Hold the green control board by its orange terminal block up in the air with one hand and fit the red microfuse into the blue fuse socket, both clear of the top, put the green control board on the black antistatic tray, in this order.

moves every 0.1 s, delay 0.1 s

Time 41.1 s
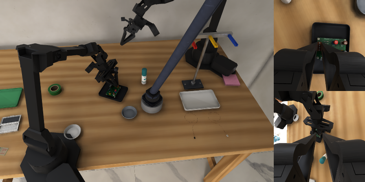C550 R485634429447577465488534593014 L476682409542588478462495408007

hold
hold
L501501500
L501502500
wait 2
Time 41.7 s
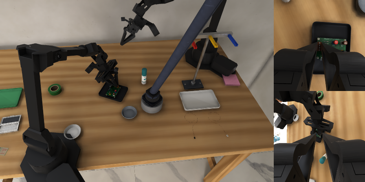C550 R485634429447577465488534593014 L476682409542588478462495408007

hold
L502500500
L502501500
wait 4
L502500500500500500513
hold
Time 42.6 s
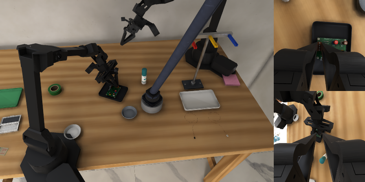C550 R485634429447577465488534593014 L476683409542588478462495408013

hold
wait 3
L503485504503500499500
L504472507505500498500
L502461507
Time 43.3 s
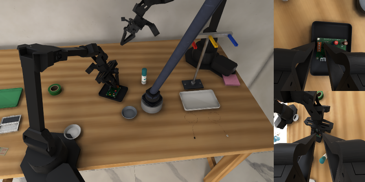C550 R485634429447577465488534593014 L476683409542588477462494408020

L500450507
L495442505
L489437503
L483434500506500499500
